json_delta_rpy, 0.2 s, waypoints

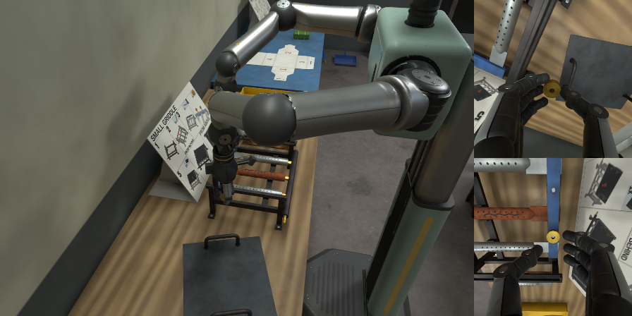R 568 -44 160, -1 -1 -100, 100 9 -1, 33, tips 0 -26 145, 23 24 147, 0 25 147, -23 25 147. L 506 226 168, 0 -1 -100, -43 90 0, 24, tips 0 20 145, 23 -14 145, 0 -22 148, -23 -14 145. Base. Camera 286 985 933, 18 -76 -62, -97 -23 -1

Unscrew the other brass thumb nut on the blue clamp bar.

{"right": {"position": {"x": 0.3, "y": 0.0, "z": -24.9}, "rotation": {"roll": -0.1, "pitch": -0.4, "yaw": 0.0}, "thumb": {"thumb_x": 0.0, "thumb_y": 0.1, "thumb_z": 0.0}, "index": {"index_x": 0.0, "index_y": -0.1, "index_z": 0.0}, "middle": {"middle_x": 0.0, "middle_y": -0.2, "middle_z": -0.1}, "ring": {"ring_x": 0.0, "ring_y": -0.4, "ring_z": 0.2}}, "left": {"position": {"x": 0.3, "y": -0.2, "z": 0.1}, "rotation": {"roll": -0.1, "pitch": 0.0, "yaw": -23.0}, "grip": 0.07, "thumb": {"thumb_x": 0.0, "thumb_y": -11.8, "thumb_z": -3.6}, "index": {"index_x": 0.0, "index_y": 2.4, "index_z": -0.4}, "middle": {"middle_x": 0.0, "middle_y": 14.4, "middle_z": -4.1}, "ring": {"ring_x": 0.0, "ring_y": 2.4, "ring_z": -0.4}}, "base": {"forward": -0.1, "left": -0.1, "turn_left": 0.0}}
